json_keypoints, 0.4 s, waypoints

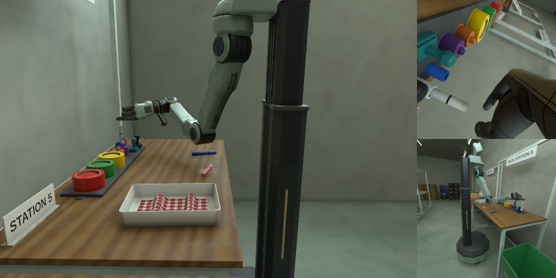R 605 -366 1016, 96 -16 -21, 18 98 5, 14, tips 20 33 148, 20 80 150, 8 52 86, -13 48 79. Base. Camera 162 1138 1246, 0 -98 -22, -100 0 1
{"arm": {"points": [488.9, -346.5, 1041.7, 601.7, -382.4, 1015.6, 607.5, -349.4, 1017.1], "thumb": [19.6, 33.0, 148.4], "index": [20.3, 79.6, 150.2], "middle": [8.5, 51.7, 86.2], "ring": [-13.4, 48.3, 79.0]}, "base": [0.0, 0.0, 0.000]}

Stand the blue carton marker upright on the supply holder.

{"arm": {"points": [488.9, -347.0, 1053.8, 601.8, -382.6, 1028.0, 607.6, -349.7, 1029.5], "thumb": [19.8, 33.2, 148.5], "index": [20.2, 79.1, 150.1], "middle": [7.8, 52.5, 90.0], "ring": [-13.4, 48.2, 79.8]}, "base": [-0.1, 0.0, 0.001]}
